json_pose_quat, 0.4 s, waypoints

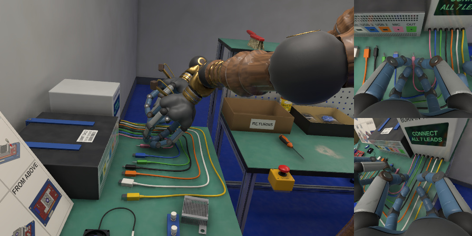R 672 -433 59, 63 54 -56, -19 -59 -78, 36, tips 0 -28 179, 28 0 179, 0 27 179, -27 0 179. L 691 -297 36, 59 -5 -80, 49 -76 42, 18, tips 0 19 179, 18 0 179, 0 -18 179, -18 0 179. Camera 745 492 454, -15 -91 -39, -99 13 8
{"right": {"position": [0.672, -0.433, 0.059], "rotation": [0.389, -0.853, 0.228, -0.263], "gripper": 0.036, "thumb": [0.000, -0.028, 0.179], "index": [0.028, 0.000, 0.179], "middle": [0.000, 0.027, 0.179], "ring": [-0.027, 0.000, 0.179]}, "left": {"position": [0.691, -0.297, 0.036], "rotation": [0.131, 0.894, 0.319, 0.285], "gripper": 0.018, "thumb": [0.000, 0.019, 0.179], "index": [0.018, 0.000, 0.179], "middle": [0.000, -0.018, 0.179], "ring": [-0.018, 0.000, 0.179]}}

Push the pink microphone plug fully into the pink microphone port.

{"right": {"middle": [0.000, 0.028, 0.179], "ring": [-0.028, 0.000, 0.179]}, "left": {"position": [0.693, -0.298, 0.030], "rotation": [0.133, 0.894, 0.318, 0.286], "thumb": [0.000, 0.018, 0.179], "middle": [0.000, -0.019, 0.179], "ring": [-0.019, 0.000, 0.179]}}
